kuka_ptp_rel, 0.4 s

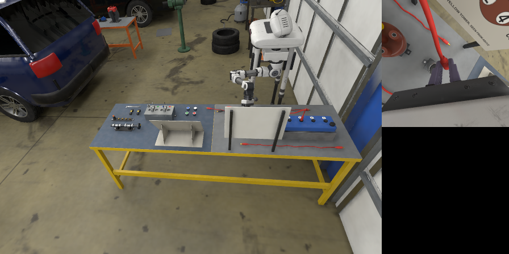R joints 83 88 -74 106 -101 78 -29, 766 -255 223, 51 -3 -86, 67 -61 42, 16. Torso joints 638. Base. Camera 2076 -403 1356, -70 -17 -69, -15 98 -10

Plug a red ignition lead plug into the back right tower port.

PTP_REL {A1 6.78, A2 -5.00, A3 3.44, A4 13.01, A5 -2.12, A6 -1.31, A7 19.36}
GRIP(0.2)
SET_torso({t1 1.2})
